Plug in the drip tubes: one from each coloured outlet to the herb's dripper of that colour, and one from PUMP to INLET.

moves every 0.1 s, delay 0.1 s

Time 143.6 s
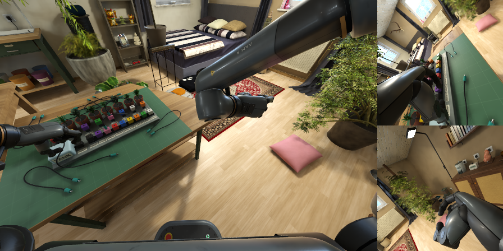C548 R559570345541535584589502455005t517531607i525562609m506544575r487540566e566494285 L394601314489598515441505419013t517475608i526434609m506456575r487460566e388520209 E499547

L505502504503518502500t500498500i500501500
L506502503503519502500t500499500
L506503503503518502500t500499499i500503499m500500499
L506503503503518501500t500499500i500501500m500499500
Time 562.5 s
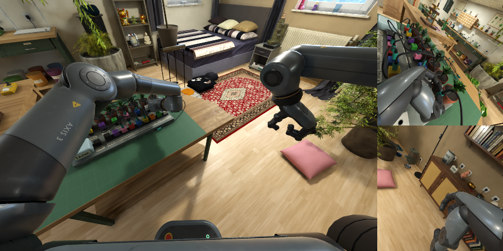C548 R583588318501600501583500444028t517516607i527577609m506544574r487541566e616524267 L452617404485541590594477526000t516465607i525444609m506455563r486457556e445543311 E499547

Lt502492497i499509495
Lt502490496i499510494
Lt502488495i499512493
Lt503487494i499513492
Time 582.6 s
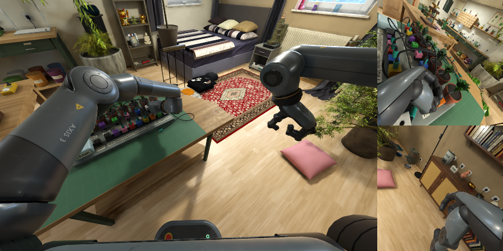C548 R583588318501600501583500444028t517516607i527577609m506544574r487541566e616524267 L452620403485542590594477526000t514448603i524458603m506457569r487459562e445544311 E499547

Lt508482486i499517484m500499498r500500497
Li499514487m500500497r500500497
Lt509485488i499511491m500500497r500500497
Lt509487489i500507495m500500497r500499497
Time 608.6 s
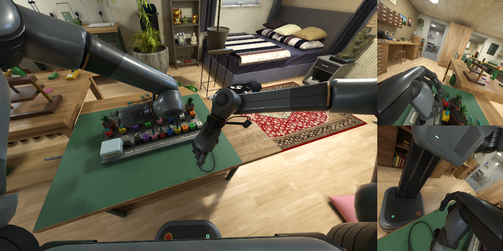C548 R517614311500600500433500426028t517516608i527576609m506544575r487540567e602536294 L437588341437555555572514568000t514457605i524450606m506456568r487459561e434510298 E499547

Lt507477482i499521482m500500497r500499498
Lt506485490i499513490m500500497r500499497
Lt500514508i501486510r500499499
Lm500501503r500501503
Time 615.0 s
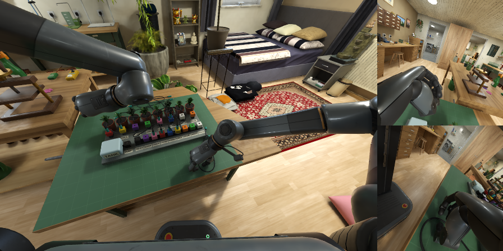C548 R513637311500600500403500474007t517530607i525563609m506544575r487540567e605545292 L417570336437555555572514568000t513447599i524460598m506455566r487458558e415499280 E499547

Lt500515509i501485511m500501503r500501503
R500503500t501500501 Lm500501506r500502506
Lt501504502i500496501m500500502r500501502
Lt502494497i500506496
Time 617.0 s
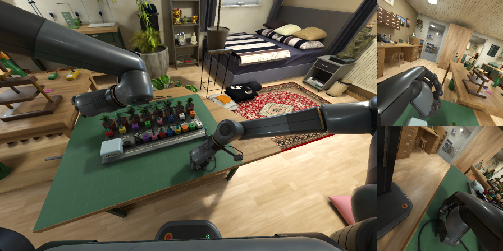C548 R513638311500600500403500474000t518537607i524550609m506544574r487540565e605545293 L417570336438555555572514568000t513458606i524448608m506456569r487459561e415499280 E499547

Rm500500497r500500497 Lt502501500i500501500m500500499r500500499
Rm500500497r500500497 Lt504487493i499512492m500500499r500499499
Rm500500497r500500497 Lt506478486i499519485m500500499r500499499
Rm500500497r500500497 Lt506478485i499519484m500500497r500499497
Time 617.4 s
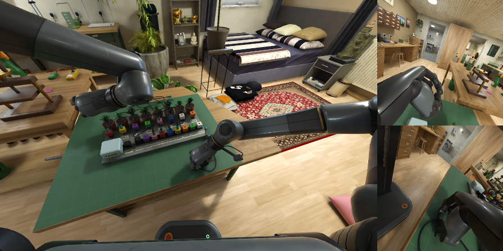C548 R513638311500600500403500474000t518537607i524550609m506544570r487540562e605545293 L417570336438555555572514568000t513454604i524452605m506456568r487458561e415500280 E499547

Rm500500497r500500497 Lt505486491i499512490
Rm500500497 Lt501513507i501487509m500500497
R500503499m500500497r500501498 Lt500514508m500500502r500501503
R499501490m500500497r500501498 Li501488507m500500506r500501505
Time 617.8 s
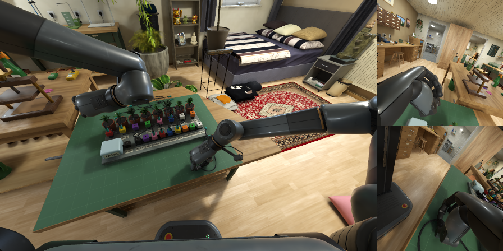C548 R513638311500600500403500475000t518537607i524550609m506544566r487541558e605545293 L417570336438555555572514568000t513452603i524454605m506456566r487458559e415500280 E499547

R496499479501500500500 Lt501509504i501492504m500500507r500501506
R493496471m500501498r500501499 Lt501502500i500498500m500500503r500500502
R490494466t501512494 Lt502491495i499509494
R487494465r500501499 Lt505480487i499518486m500500497r500500498
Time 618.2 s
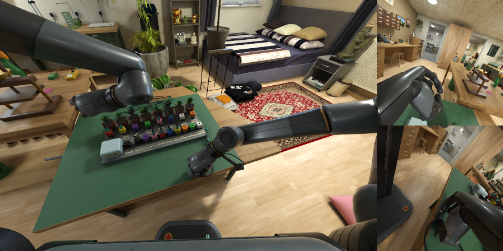C548 R510636299500600501403500475000t518537607i524550609m506545563r487542557e604541292 L417570336437555555572514568000t514458606i524449607m506456572r487459563e415499280 E499547

R482495464 Lt507475482i499522481m500500497r500500497
R476496465e469480520 Lt506481487i499516486m500500497
R471497465e452472526 Lt501512507i501488509m500500497r500500497
R466497471 Lt500514508m500501499r500500499
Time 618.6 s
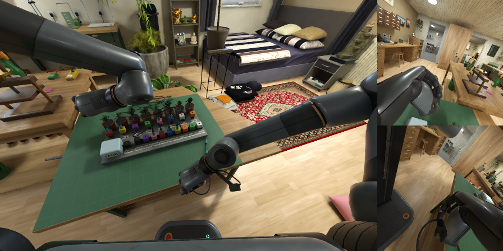C548 R499634284499600501403500474000t518537607i524550609m506545563r486543556e590532301 L417570336437555555572514568000t513449600i524458601m506455568r487459560e415499280 E499547

R462498477t501513494 Lm500501503r500500503
R458499486499501499500 Li501492504m500500505r500501505
R455499494 Lt501500500i500500499m500499499r500499499
R454499503i499488491 Lt502490494i499509493m500500497r500499498
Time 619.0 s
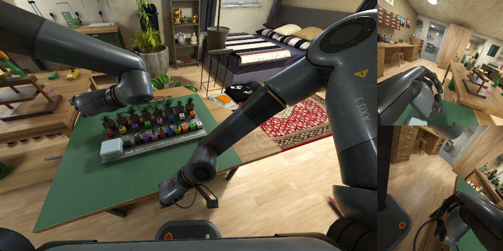C548 R481633278501600500403501475000t518537608i524550609m506545563r486543556e561522307 L417570336437555555572514568000t514460607i524447608m506456570r487459563e415499280 E499547

R455500509 Lt505479487i499518486m500500497
R457502513 Lt507477483i499520482m500500497r500499497
R459504515 Lt506484489i499514489m500500497
R463504516 Lt501513507i501488509m500500497
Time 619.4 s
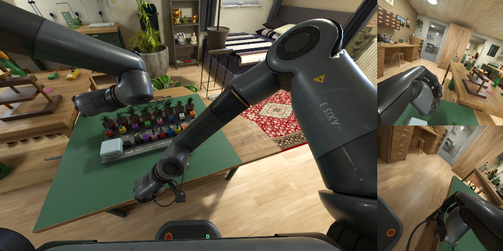C548 R462634283500600500403500475000t518537608i524550609m506545563r486543556e548528310 L417570336437555555572514568000t514447599i524460599m506455566r487458558e415499280 E499547

R467505516 Lt500514508i501486510m500501502r500501502
R471505515 Lt500513507m500501506r500502505
R475504514e490521503 Lt500508504i500492504m500500507r500502506
R485503509 Lt501503501i500498501m500499501r500500501
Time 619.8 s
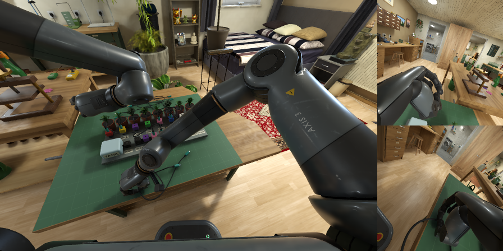C548 R449636289500600500403500475000t518537608i524550609m506545563r486543556e542537311 L417570336438555555572514568000t513460606i524447608m506457570r487459562e415499280 E499547

R495501503 Lt502491495i499509494
Lt505481487i498518486r500499498
Lt507475481i499522480m500500497r500500497
Lt506482488i499516487m500500497r500500497
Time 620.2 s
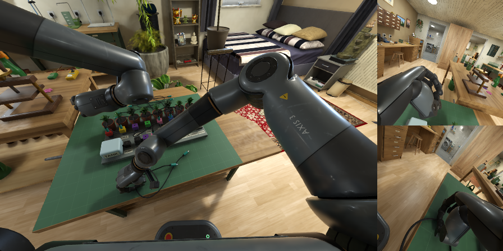C548 R448636290500600500403500475000t518537608i524550609m506545563r486543556e541538311 L417570336437555555572514568000t513448599i524459599m506455568r487459561e415499280 E499547

Lt501512508i501487510m500500497
Lt500514509i501485511m500501501r500500501
R500500500 Lt500513507i501487508m500501504r500501504
Li501491504m500501506r500501506
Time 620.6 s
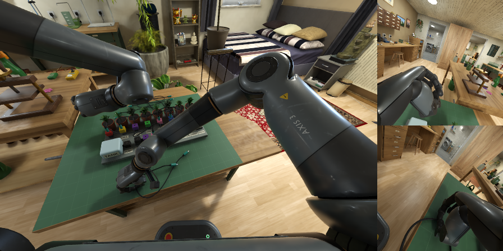C548 R448636290500600500403500475000t518537608i524550609m506545563r486543556e541538311 L417570336438555555572514568000t512454604i524452606m506456567r487459560e415499280 E499547

Lt501500499i500500499m500500499r500499499
R499500500500495500500 Lt503486491i499513490m500500498r500499498
R498500501500489501500 Lt506476483i498522482m500500497r500500497
R497499502500485501500 Lt507477483i499520482m500500497r500499498
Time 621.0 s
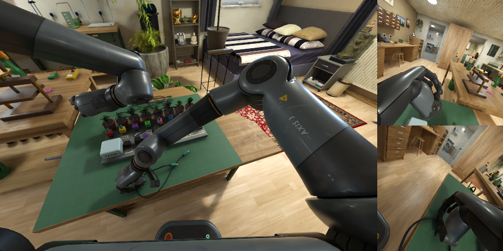C548 R447636290500600500405500468000t518537608i524550609m506545563r486543556e543543312 L417570336438555555572514568000t513451601i524455602m506456568r487459560e415499280 E499547

R496499502500482500500 Lt505487492i499511492r500499497
R496499501500481500500 Lt501514509i501485511m500500499r500499499
R496500501500482500500 Lt500514509m500501503r500501503
R496500501500483500500 Lt500513507m500501506r500502506
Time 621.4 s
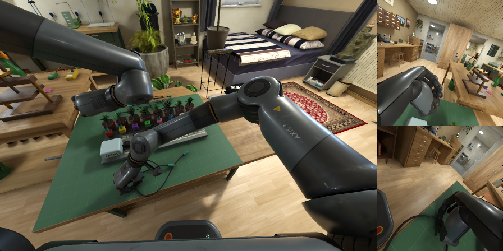C548 R446636291500600500417500443000t518537608i524550609m506545563r486543556e544553313 L417570336438555555572514568000t513452603i524454605m506456567r487458559e415499280 E499547

R496500500500483500500 Lm500500506r500501506
R497500501500485500500 Lt501501500i500499500m500500498r500499498
R497499501500488500500 Lt503487492i499512491m500500497r500500497
R498500500500492500500 Lt506477484i498521482m500500497r500500497
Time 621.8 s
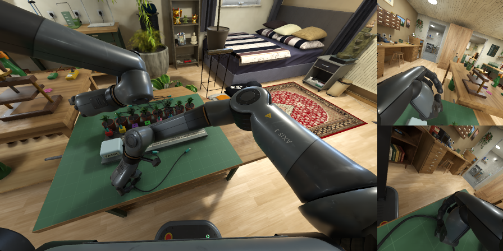C548 R444636291500600500432500426000t518537608i524550609m506545563r486543556e540558312 L417570336438555555572514568000t514457605i524449607m506456569r487459561e415499280 E499547

R499500500 Lt507477482i499521481m500500497r500499498
Lt506485490i499513490m500500497r500499497
Lt500514509i501486511m500500498r500499498
Lt500514509i501485511m500501503r500501502
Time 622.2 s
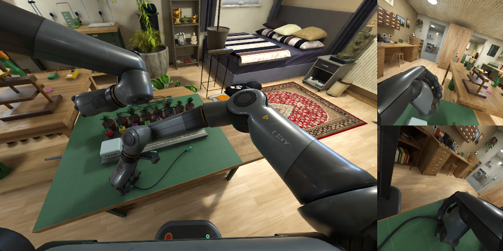C548 R444636291500600500434500425000t518537608i524550609m506545563r486543556e539558312 L417570336437555555572514568000t513449600i524458601m506456566r487458558e415499280 E499547

Lt500513507i501487508m500501505r500501505
Lt501508503i501492503m500500506r500501506
Lt501499499i500501498m500499499r500500499
R498500499500502500500 Lt504485491i499514490m500500498r500500498
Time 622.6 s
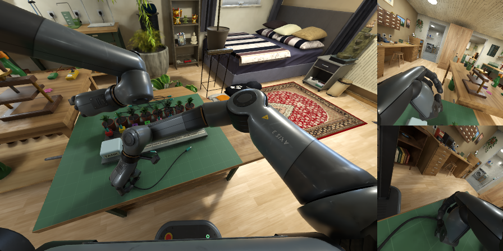C548 R444636291500600500434500425000t518537608i524550609m506545563r486543556e539558312 L417570336438555555572514568000t513460607i525446608m506456571r487459563e415499280 E499547

R495500497500505500500 Lt506476483i498521482m500500497r500500497
R492500495500508500500 Li499519484m500500497r500500497
R490500494500511500500 Lt505488493i499510493m500500497
R489500494500512500500 Lt501514508i501486511m500500498r500499498
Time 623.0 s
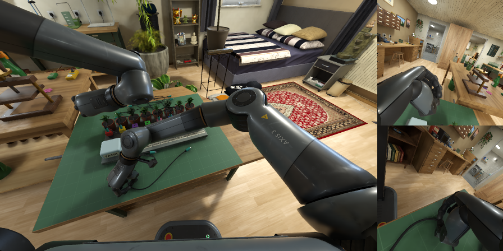C548 R441636290500600500426500433000t518537608i524550609m506545563r486543556e538557312 L417570336437555555572514568000t513447599i524460598m506455567r487459559e415499280 E499547

R488500494500512500500 Lt500514508i501485510m500501502r500500503
R489500494500511500500 Lt500513507m500500505r500501505
R491500495501509501500 Lt501504502i500495502m500500505r500501505
R494500496501506501500 Lt501502500i500499500m500499500r500499500
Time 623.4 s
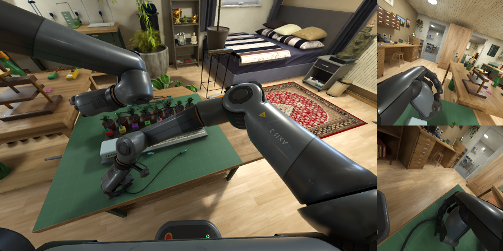C548 R436636287500600500416500446000t518537608i524550609m506545563r486543556e534553311 L417570336437555555572514568000t513460607i525447608m506456570r487460563e415499280 E499547

R498500498500503500500 Lt503488493i499511493m500500499r500499499
Lt506479486i499519485m500500497r500499498
Lt507476483i499521482m500500497r500500497
Lt506484489i499514488m500500497
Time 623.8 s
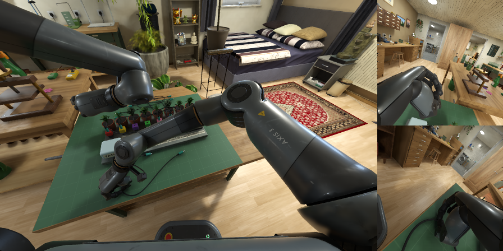C548 R435636287500600500415500448000t518537608i524550609m506545563r486543556e534552311 L417570336437555555572514568000t514447600i524459599m506456568r487458561e415499280 E499547

Lt500514508i501486510m500500497r500499497
Li501485510m500501502r500500502
Lm500501505r500501505
Lt501503501i500498500m500500504r500501503
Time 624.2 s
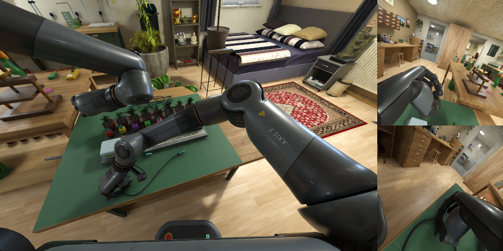C548 R435636287499600500415500448000t518537608i524550609m506545563r486543556e534552311 L417570336438555555572514568000t513458606i524448608m506456569r487459561e415499280 E499547

Lt501499499i500501499m500500497r500500497
R500499496500502500500 Lt503487492i499512492m500500497r500500497
R500498490500504500500 Lt506479485i499518484m500500497r500499498
R498498483500506500500 Lt504485490i499514489m500500497r500499497
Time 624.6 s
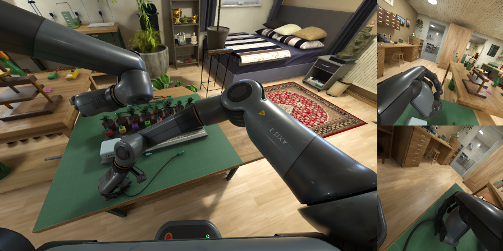C548 R435636285499600500413500451000t518537608i524550609m506545563r486543556e533550310 L417570336437555555572514568000t513452602i524454603m506456567r487459559e415499280 E499547

R495499477500508500500 Lt503494497i499505497
R492500477500508499500 Lt500514508i501487510m500499498
R489500482500507499500 Li501487509m500500503r500501503
R485500489500505500500 Lt500512506m500501507r500501506
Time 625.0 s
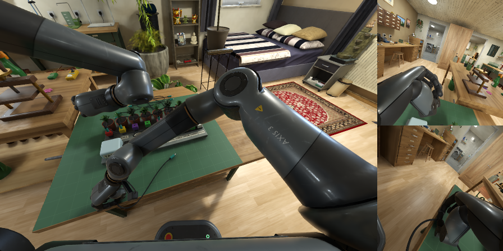C548 R432636276500600500408500461000t518537608i524550609m506545563r486543556e526542307 L417570336437555555572514568000t512455604i524452606m506456565r487458557e415499280 E499547

R481500497500504501500 Lt501505502i501495502m500501506
R480500504 Lt502494497i500506496
R480500510e491514497 Lt505481489i499517488m500499499r500500499
R483501512e495519499 Lt507475482i498523481m500500497r500500498
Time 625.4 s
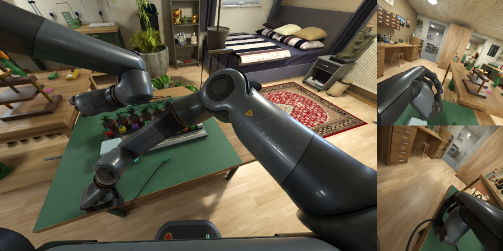C548 R423636277499600500407500464000t518537608i524550609m506545563r486543556e520545305 L417570336437555555572514568000t514456604i524451605m506456570r487459562e415499280 E499547

R486502511e498520501 Lt506480485i499518485m500500497r500500497
R492501508e499513499 Lt501511507i501489508m500500497r500500497
R497500504e499504499 Lm500500499r500499500e499502499
Re500500500 Lt500513507i501487508m500501503r500500503
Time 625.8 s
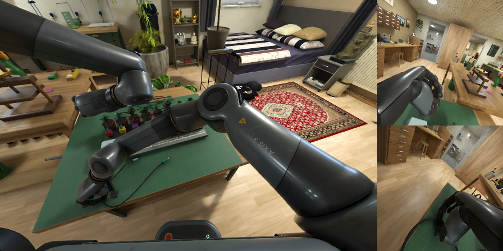C548 R419636281499600500407499464000t518537608i524550609m506545563r486543556e519550305 L417570336437555555572514568000t513452603i524455605m506456567r487459559e415499280 E499547

Lm500500505r500501505
Lt501501499i500500499m500500502r500501501
Lt502492496i499507495m500499498r500500498
Lt505482489i499516488m500500497
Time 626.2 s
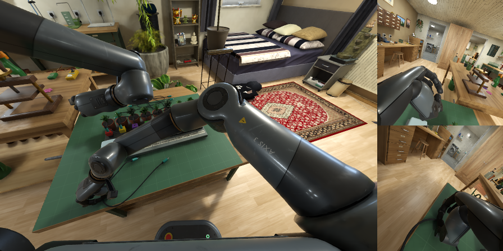C548 R419636281499600500407499464000t518537608i524550609m506545563r486543556e519550305 L417570336437555555572514568000t513457605i524450607m506456570r487459562e415499280 E499547

Lt507477484i499520483m500500497r500499498
Lt505484489i499514489m500500497r500499497
R500500500 Lt501511507i501489508m500500497
Lt500514508m500501500r500500501
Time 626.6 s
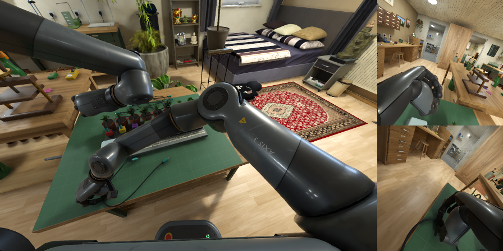C548 R419636281499600500407499464000t518537608i524550609m506545563r486543556e519550305 L417570336437555555572514568000t513449601i524458602m506456566r487458558e415499280 E499547

Li501488507m500501504r500501504
Lm500500506r500501506
Lt501502501i500499500m500500503r500501503
Lt503489494i499511493
